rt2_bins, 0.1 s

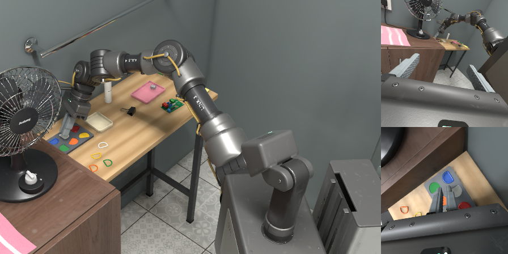R 543 -655 47, 40 28 -87, 40 -91 -11, 9. L 373 81 202, 11 -99 -10, -99 -12 11, 110. Camera 401 718 1252, -14 -74 -65, -99 12 8

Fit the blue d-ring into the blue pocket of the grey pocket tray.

0 123 134 137 109 130 124 142 128 128 128 128 128 128 0
